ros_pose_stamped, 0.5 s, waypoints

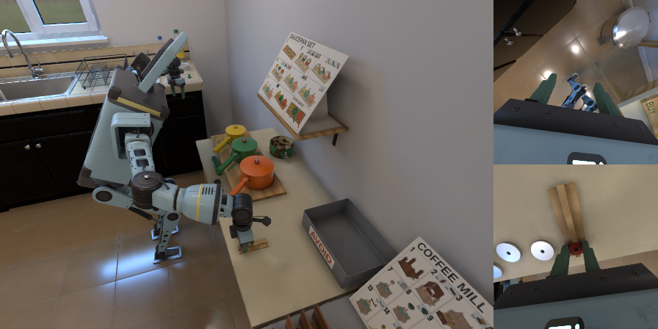R 386 -709 781, -1 -1 -100, -3 -100 1, 25. L 300 424 935, -1 0 -100, 66 -75 -1, 70. Base. Camera 230 -1246 1602, 24 75 -62, 95 -31 -1
right_pose: {position: {x: 0.3859, y: -0.7094, z: 0.7812}, orientation: {x: 1.000, y: -0.016, z: -0.003, w: 0.003}}
right_gripper: {position: 0.0249}
left_pose: {position: {x: 0.2996, y: 0.4243, z: 0.9350}, orientation: {x: -0.935, y: -0.354, z: 0.004, w: 0.004}}
left_gripper: {position: 0.0703}
base: {forward: 0.0000, left: 0.0000, turn_left: 0.000}

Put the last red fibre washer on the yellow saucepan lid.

right_pose: {position: {x: 0.3912, y: -0.6895, z: 0.8231}, orientation: {x: 1.000, y: -0.013, z: 0.000, w: 0.006}}
right_gripper: {position: 0.0000}
left_pose: {position: {x: 0.2999, y: 0.4241, z: 0.9349}, orientation: {x: -0.935, y: -0.355, z: 0.005, w: 0.004}}
base: {forward: -0.0001, left: 0.0000, turn_left: 0.000}
